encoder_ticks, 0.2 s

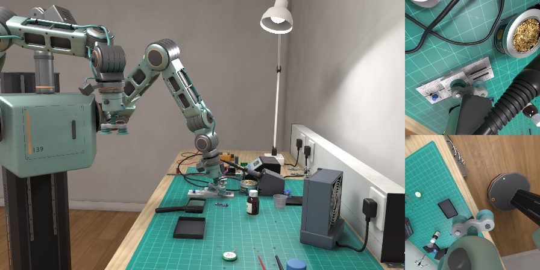R joints 142 -5 54 77 57 -59 49, 526 15 277, 1 5 -100, -81 -58 -3, 40. L joints 134 5 -27 116 -10 -7 79, 476 445 18, 16 17 -97, 98 13 18, 0. Torso joints 576. Camera 1382 -428 427, -74 65 -16, 66 75 2
3665,1993,2660,2930,2701,1376,2603,40,3572,2110,1740,3373,1936,1969,2949,0,576

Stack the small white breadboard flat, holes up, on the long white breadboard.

3665,1992,2660,2928,2701,1376,2602,40,3569,2113,1740,3379,1936,1992,2947,0,576
